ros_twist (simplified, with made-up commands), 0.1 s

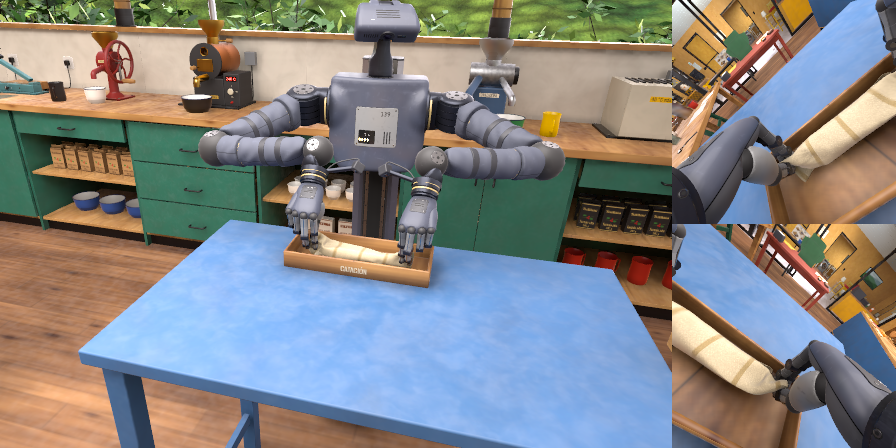R 547 -111 47, 8 -1 -100, 99 -7 8, 0, tips 15 34 125, 24 48 125, 6 48 126, -10 43 56, -22 42 51. L 575 108 46, 8 -1 -100, -97 21 -8, 0, tips 14 -34 126, 24 -49 125, 7 -50 127, -10 -43 56, -22 -42 51. Base. Camera 1485 73 533, -90 -12 -42, -14 99 2

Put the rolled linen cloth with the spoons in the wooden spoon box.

right_twist: {linear: {x: 0.007, y: -0.004, z: -0.039}, angular: {x: -0.01, y: -0.21, z: 0.01}}
right_gripper: {position: 0.000}
right_thumb: {thumb_x: 0.000, thumb_y: 0.000, thumb_z: 0.000}
right_index: {index_x: 0.000, index_y: 0.000, index_z: 0.000}
right_middle: {middle_x: 0.000, middle_y: 0.000, middle_z: 0.000}
right_ring: {ring_x: 0.000, ring_y: 0.000, ring_z: 0.000}
right_little: {little_x: 0.000, little_y: 0.000, little_z: 0.000}
left_twist: {linear: {x: 0.005, y: -0.001, z: -0.035}, angular: {x: -0.01, y: -0.21, z: 0.00}}
left_gripper: {position: 0.000}
left_thumb: {thumb_x: 0.000, thumb_y: 0.000, thumb_z: 0.000}
left_index: {index_x: 0.000, index_y: 0.000, index_z: 0.000}
left_middle: {middle_x: 0.000, middle_y: 0.000, middle_z: 0.000}
left_ring: {ring_x: 0.000, ring_y: 0.000, ring_z: 0.000}
left_little: {little_x: 0.000, little_y: 0.000, little_z: 0.000}
cmd_vel: {linear: {x: 0.000, y: 0.000}, angular: {z: 0.00}}
